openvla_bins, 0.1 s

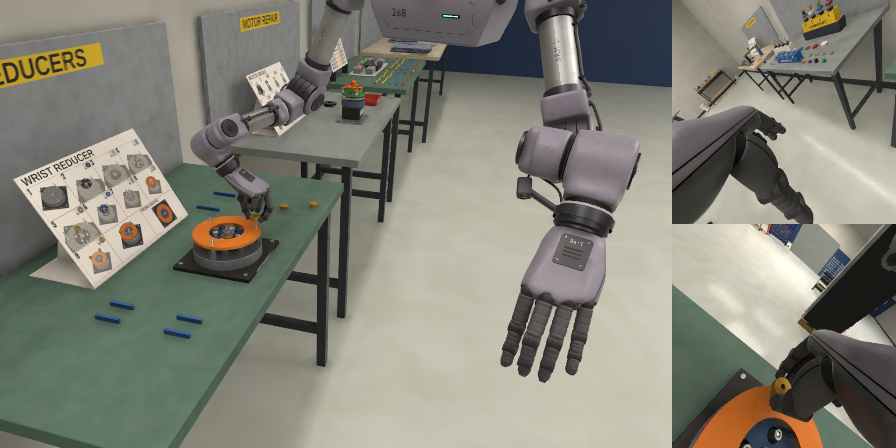R -211 -23 1288, -3 88 47, 98 11 -14, 20, tips 15 28 124, 22 62 126, 5 63 125, -12 43 56, -28 39 51. L 241 136 604, -3 89 46, 57 -36 73, 96, tips 15 12 123, 26 -105 124, 5 -106 125, -16 -106 122, -40 -102 103. Base. Camera 692, 3 -89 -46

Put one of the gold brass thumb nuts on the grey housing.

128 131 130 126 128 128 15 128 128 128 128 128 128 128 128 128 128 128 128 128 128 128 128 128 128 128 128 128 255 128 128 128 128 128 128 128 128 128 128 128 128 128 128 128 128 128 128
